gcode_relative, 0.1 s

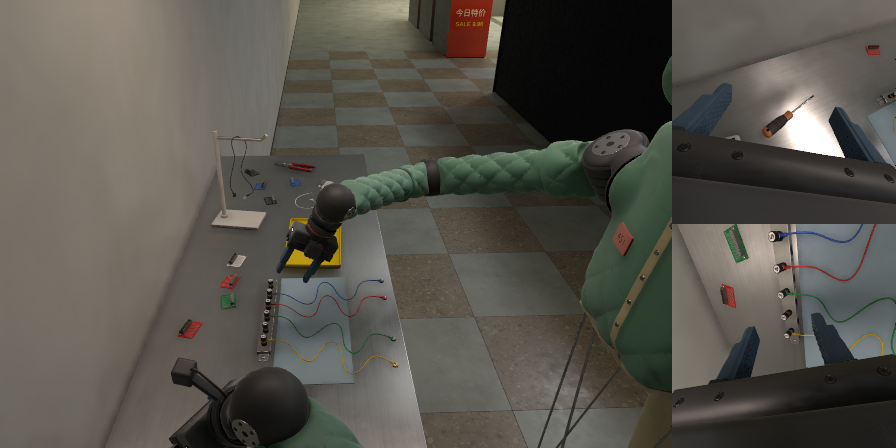R 801 -239 1003, 48 1 -88, -87 -10 -48, 60. L 920 303 1119, 63 -42 -66, -55 -83 0, 110. Base. Camera 725 803 1721, -2 -87 -49, -100 2 0

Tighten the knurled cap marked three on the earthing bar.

G4 P0
